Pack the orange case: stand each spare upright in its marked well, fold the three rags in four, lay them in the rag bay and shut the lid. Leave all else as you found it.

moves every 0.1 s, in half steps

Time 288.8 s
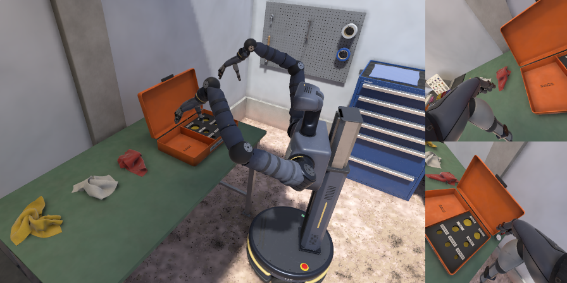C536 R526666643500600500403500522096t515488623i521606624m504606625r487607622l472604602e622651646 L476673532500600500597500478096t515512623i521394624m504394625r487393622l472396602e530667465

hold
R500496500 L500496500
R500484500e500484500 L500484500e500484500
R502466499e500466500 L500466500e500466500
R502452499e499456498 L502452499e501454502
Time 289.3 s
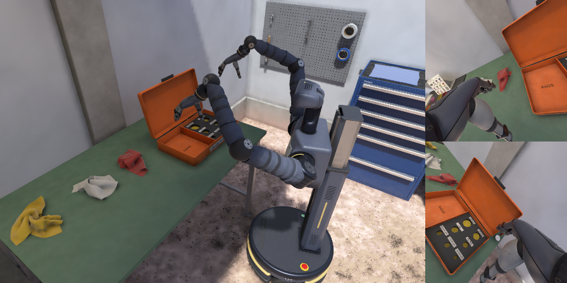C536 R526660643500600500403500522096t515488623i521606624m504606625r487607622l472604602e622648646 L476668532500600500597500478096t515512623i521394624m504394625r487393622l472396602e530664465

R502448499e498454497 L502448499e501454504
R500452500e498454497 L500450500e501454504
R498458501e500458500 L500458500e500458500
R500458500e500460500 L500460500e500460500
R500458500e500460500 L500460500e500460500
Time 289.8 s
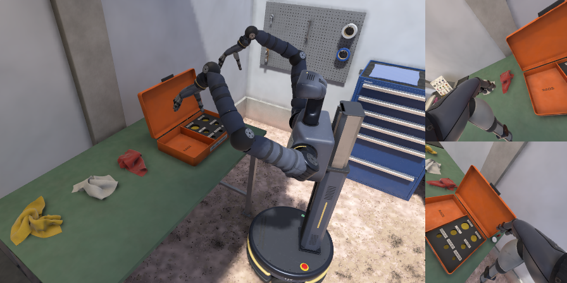C536 R526648643500600500403500522096t515488623i521606624m504606625r487607622l472604602e622636645 L476656532500600500597500478096t515512623i521394624m504394625r487393622l472396602e530652466

R500460500e500460500 L501458502e500458500
R500462500e501460502 L502460499e499460498
R500468500e504462505 L500468500e498464494
R500482500e504474505 L500484500e497476492
hold
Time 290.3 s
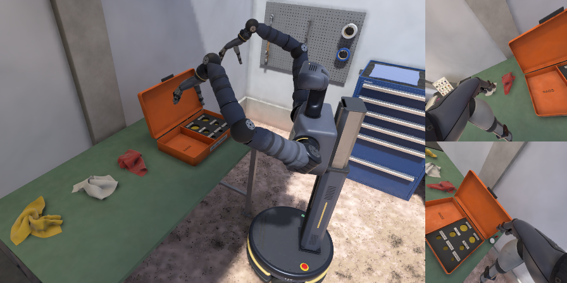C536 R526641643500600500403500522096t515488623i521606624m504606625r487607622l472604602e622626646 L476648532500600500597500478096t515512623i521394624m504394625r487393622l472396602e530642465

hold
hold
hold
hold
B498500504
B495500514
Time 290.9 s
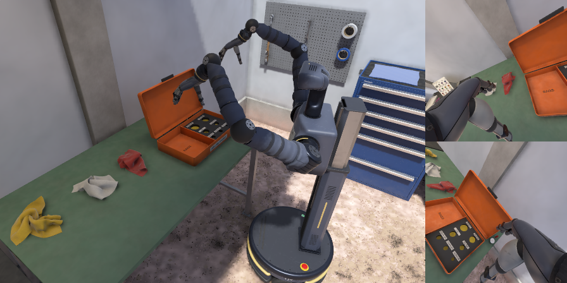C536 R526641643500600500402500522096t515488623i521606624m504606625r487607622l472604602e622626646 L476648532500600500598500478096t515512623i521394624m504394625r487393622l472396602e530642465

B490500527
R501498494 L502498493 B484499539
B479499550
B476499559
L503498498 B474498567
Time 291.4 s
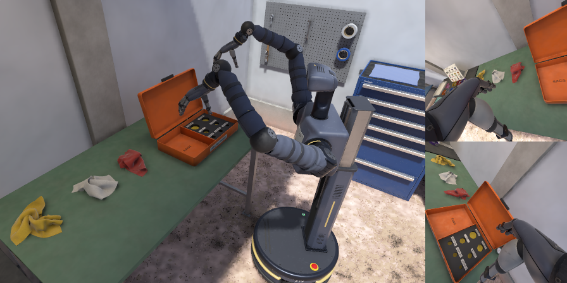C536 R519641624500600500400500507096t515488623i521606624m504606625r487607622l472604602e613626642 L486648507500600500600500493096t515512623i521394624m504394625r487393622l472396602e550642449

R500500500 B471498574
B469498576
B468498577
B469498578
B470498575
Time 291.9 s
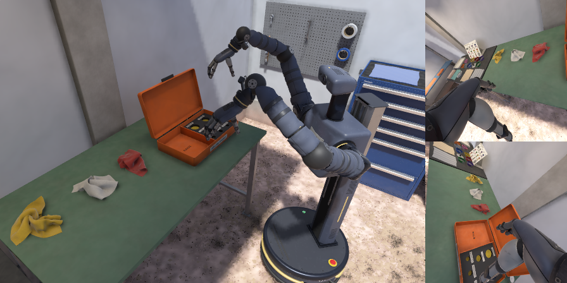C536 R513641588500600500402500479096t515488623i521606624m504606625r487607622l472604602e598626631 L515648466500600500598500521096t515512623i521394624m504394625r487393622l472396602e592643428

B472498570
R498500501 B474498563
B478499554
B482499544
L497500502 B486499533
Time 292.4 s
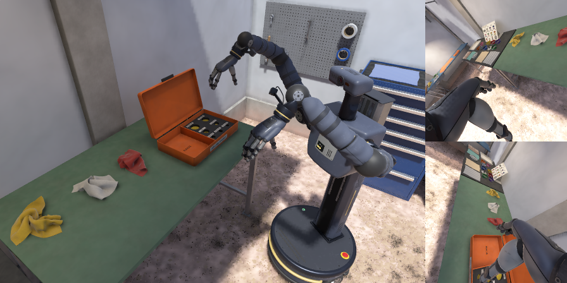C536 R516640559500600500409500458096t515488623i521606624m504606625r487607622l472604602e589626621 L545648441500600500591500542096t515512623i521394624m504394625r487393622l472396602e628643421

R497502502 B491499521
R498502504 L497500502 B497500508
L495500504
R497502502
hold
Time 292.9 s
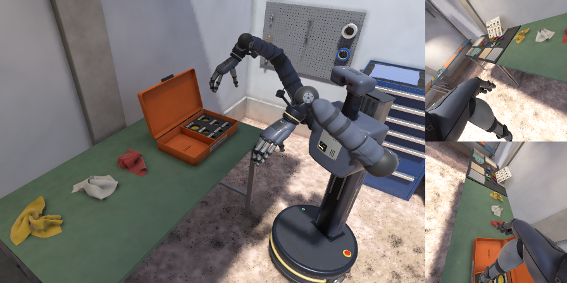C536 R516641555500600500411500454096t515488623i521606624m504606625r487607622l472604602e588626619 L549648438500600500589500546096t515512623i521394624m504394625r487393622l472396602e634642421

hold
hold
hold
hold
hold
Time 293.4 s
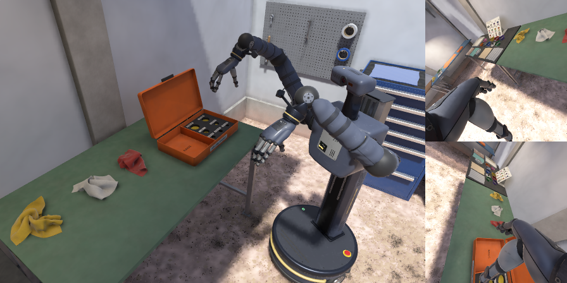C536 R517641555500600500411500454096t515488623i521606624m504606625r487607622l472604602e588626619 L550648438500600500589500546096t515512623i521394624m504394625r487393622l472396602e634642421

B499500503
B496500510
B493500518
B490500524
R503498498 B488500531
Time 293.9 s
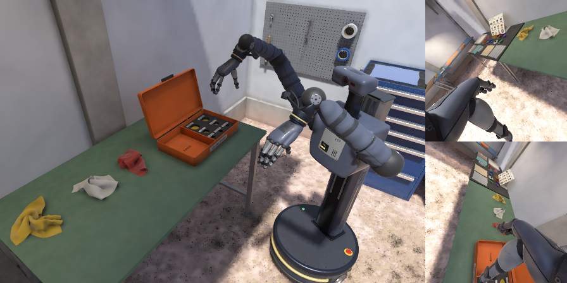C536 R518641549500600500413500450096t515488623i521606624m504606625r487607622l472604602e587626617 L556648434500600500587500550096t515512623i521394624m504394625r487393622l472396602e642642421

L503498498 B485499538
B483499545
B480499549
L503500500 B478499554
R503498500 B476499560
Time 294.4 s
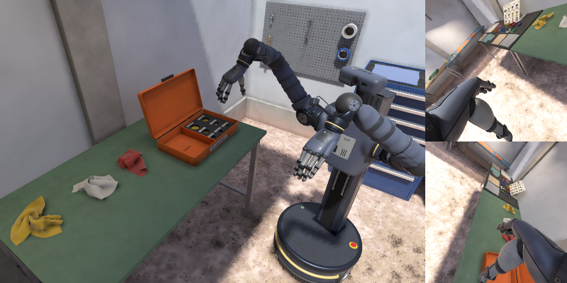C536 R526641528500600500423500436096t515488623i521606624m504606625r487607622l472604602e582626607 L584648421500600500577500564096t515512623i521394624m504394625r487393622l472396602e670642423

B474498566
R502500499 L503500500 B472498571
B471498574
L503498500 B469498576
B468498579
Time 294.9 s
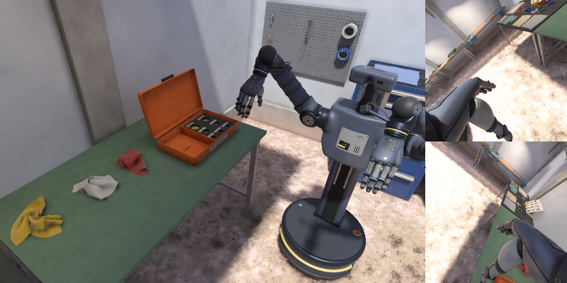C536 R545641499500600500443500418096t515488623i521606624m504606625r487607622l472604602e578626590 L629648411500600500557500582096t515512623i521394624m504394625r487393622l472396602e712643436

B467497582
R500498500 B467497585
B467497585
B467497584
B466497584
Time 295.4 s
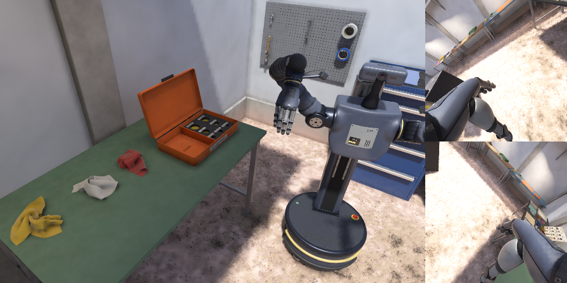C536 R577641473500600500471500404096t515488623i521606624m504606625r487607622l472604602e580626569 L684648416500600500529500596096t515512623i521394624m504394625r487393622l472396602e755643465

R500500503 B466497583
B467497582
B468497581
B469497578
B471497574
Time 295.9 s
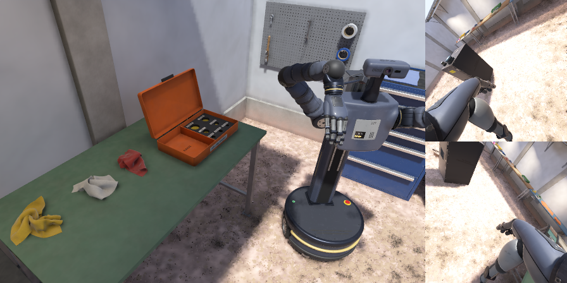C536 R614641459500600500502500400096t515488623i521606624m504606625r487607622l472604602e588626551 L734648437500600500498500600096t515512623i521394624m504394625r487393622l472396602e786643505

B472498570
B473498565
B475498562
R497500502 B477498558
L499500498 B480498552
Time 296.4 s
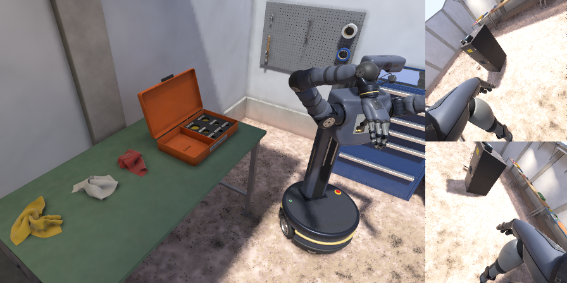C536 R646640456500600500526500403096t515488623i521606624m504606625r487607622l472604602e598626539 L767648464500600500474500597096t515512623i521394624m504394625r487393622l472396602e801643543

B482498546
B484499540
L497500500 B487499534
R497500500 L497500500 B490499528
B492499522
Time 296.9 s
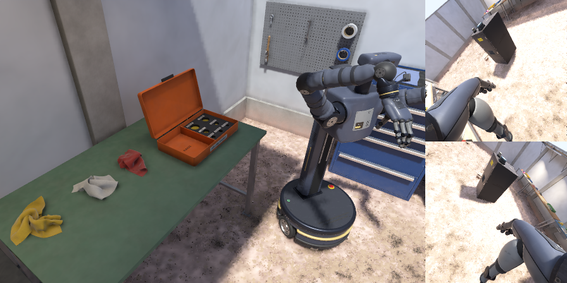C536 R663640458500600500539500408096t515488623i521606624m504606625r487607622l472604602e604626534 L782648483500600500461500592096t515512623i521394624m504394625r487393622l472396602e805642565

B495499514
R497500500 L498500497 B498499507
B498499503
B493499502
B487499502
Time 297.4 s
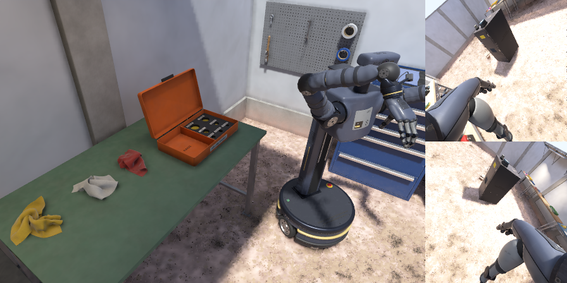C536 R666641459500600500542500409096t515488623i521606624m504606625r487607622l472604602e605626534 L785648486500600501458499591096t515512623i521394624m504394625r487393622l472396602e805642571

B480499499
L499496508 B474499496
B469499493
B463500492
B458500491
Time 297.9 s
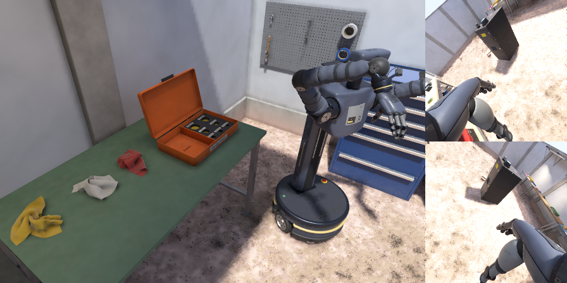C536 R662641472500600500543500410096t515488623i521606624m504606625r487607622l472604602e600626546 L780648501500600500457499590096t515512623i521394624m504394625r487393622l472396602e799642586

B453500492
B448501493
B443501492
B440501494
B436501496
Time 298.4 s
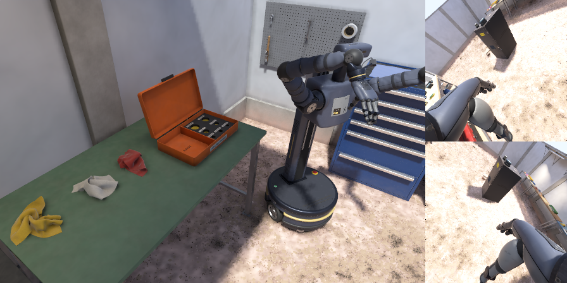C536 R649641498500600500543500410096t515488623i521606624m504606625r487607622l472604602e588626572 L767648527500600500457500591096t515512623i521394624m504394625r487393622l472396602e787642611

B433502496
B431502497
B429502499
B427501501
B425501502
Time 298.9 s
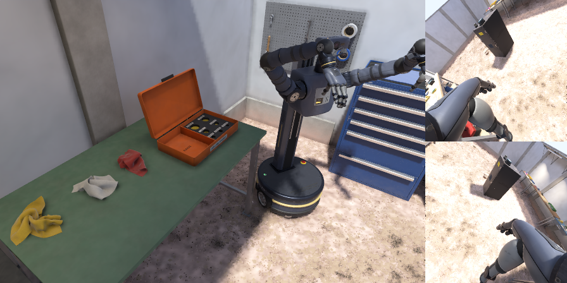C536 R632641532500600500542500409096t515488623i521606624m504606625r487607622l472604602e571626606 L751648560500600500458500591096t515512623i521394624m504394625r487393622l472396602e771642644

B425501502
B425501502
B426501502
B426501503
B428501503
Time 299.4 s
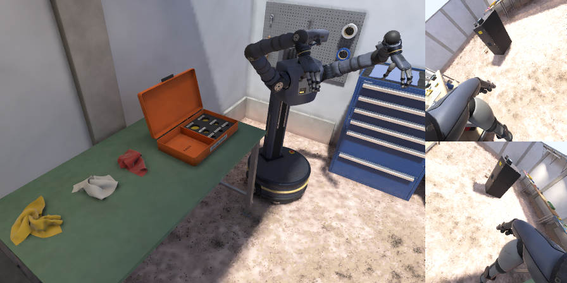C536 R616641569500600500542500409096t515488623i521606624m504606625r487607622l472604602e555626643 L734648597500600500458500591096t515512623i521394624m504394625r487393622l472396602e754642680

B430501503
B433501503
B435500503
B439500503
B443500502
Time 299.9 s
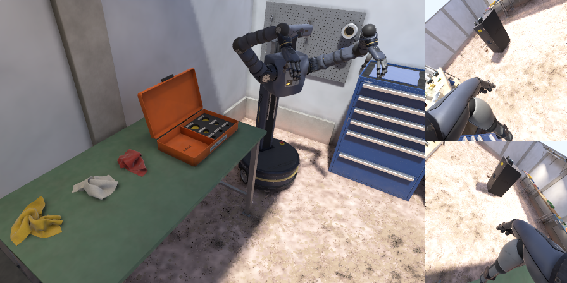C536 R602640601500600500543500410096t515488623i521606624m504606625r487607622l472604602e540626674 L720648630500600500457500590096t515512623i521394624m504394625r487393622l472396602e740642713

B447500501
B451500501
B456500501
B462500501
B467500501
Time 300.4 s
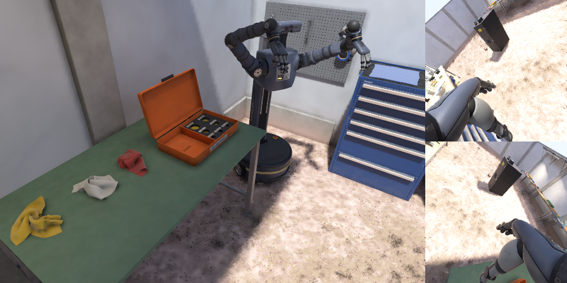C536 R592640622500600500543500410096t515488623i521606624m504606625r487607622l472604602e530626697 L710648651500600500457500590096t515512623i521394624m504394625r487393622l472396602e729642736

B473500500
B479500500
B485500500
B491500499
hold
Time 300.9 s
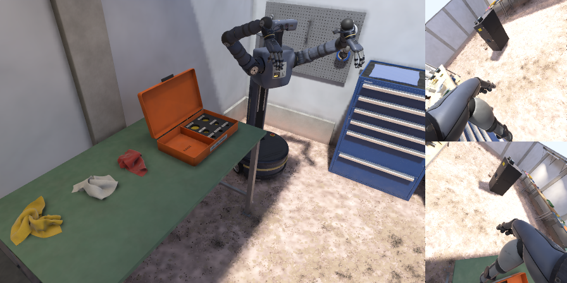C536 R587640633500600500543500410096t515488623i521606624m504606625r487607622l472604602e525626706 L705648663500600500457500590096t515512623i521394624m504394625r487393622l472396602e725642746

B502500493
B504500485
B506500476
L496500498 B509500468
R496500501 B511500461
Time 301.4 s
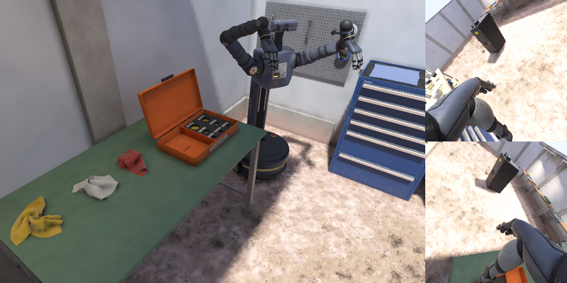C536 R580640633500600500538500407096t515488623i521606624m504606625r487607622l472604602e522626709 L699648655500600500462500593096t515512623i521394624m504394625r487393622l472396602e723642737

B513500453
L499500498 B515500446
R497500500 B517499440
L497500500 B519499434
L497500500 B520499429
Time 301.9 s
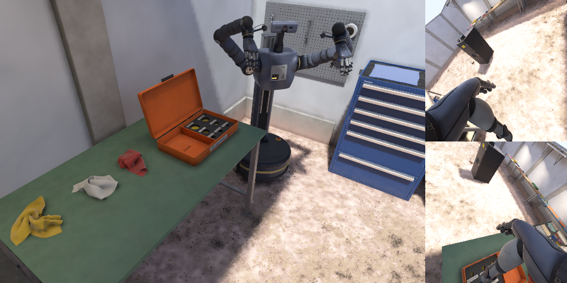C536 R552641634500600500518500402096t515488623i521606624m504606625r487607622l472604602e511626721 L674648632500600500482500598096t515512623i521394624m504394625r487393622l472396602e714642708

B521499424
B522499420
B524498417
R498500501 L497500500 B524498414
R498500501 L497500500 B524498413
